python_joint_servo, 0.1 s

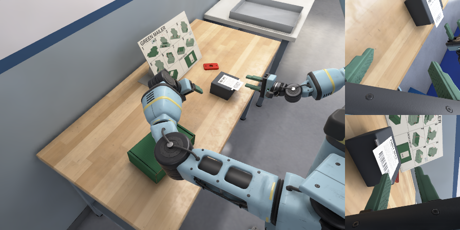R joints 64 59 -93 105 -48 -40 30, 546 -265 118, 95 26 -17, 16 5 99, 40. L joints 83 24 -75 59 113 -66 -9, 595 73 177, 1 -71 -71, -53 -60 60, 90. Torso joints 505. Base. Camera 90 546 834, 53 -39 -75, -60 -80 0
right.servo_j([1.108, 1.030, -1.619, 1.841, -0.832, -0.704, 0.528])
right.gripper.move(0.040)
left.servo_j([1.455, 0.421, -1.303, 1.021, 1.970, -1.151, -0.150])
left.gripper.move(0.090)
torso.move(0.505)
base.move(0.000, 0.000, 0.000)

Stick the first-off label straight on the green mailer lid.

right.servo_j([1.027, 0.977, -1.602, 1.732, -1.074, -0.714, 0.715])
